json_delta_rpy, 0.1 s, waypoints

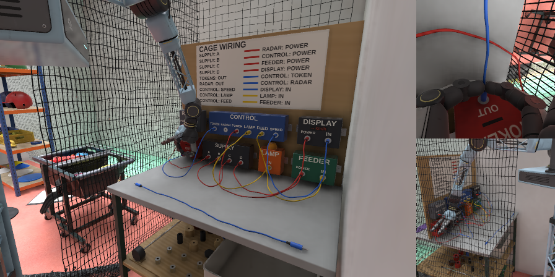R 547 622 49, -8 38 -92, -54 76 36, 0, tips 0 -14 159, 30 126 156, 0 8 161, -30 127 155. Base. Camera 228 -478 390, 38 90 -22, 92 -39 0

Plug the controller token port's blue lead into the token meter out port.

{"arm": {"position": {"x": 1.0, "y": -0.7, "z": 0.7}, "rotation": {"roll": 0.1, "pitch": -0.2, "yaw": -0.1}, "thumb": {"thumb_x": 0.0, "thumb_y": 0.0, "thumb_z": -1.0}, "index": {"index_x": 0.0, "index_y": -1.0, "index_z": 1.0}, "middle": {"middle_x": 0.0, "middle_y": 4.0, "middle_z": -1.0}, "ring": {"ring_x": 0.0, "ring_y": -3.0, "ring_z": 2.0}}, "base": {"forward": -0.2, "left": 0.1, "turn_left": 0.0}}
